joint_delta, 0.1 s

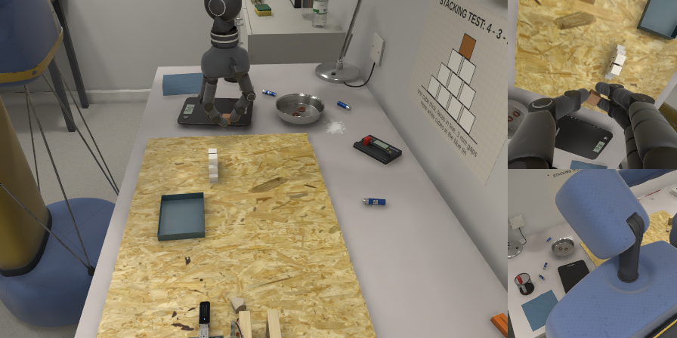R joints 118 55 -128 123 -70 5 -36, 620 -356 134, 0 0 -100, -99 -16 0, 11, tips 0 -17 176, 15 14 176, -15 18 178. Torso joints 636. Base. Camera 524 -1213 613, 15 79 -60, 98 -18 0

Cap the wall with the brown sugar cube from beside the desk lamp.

R522549482523479494418489t500504498i500500500m500493497 B500500500
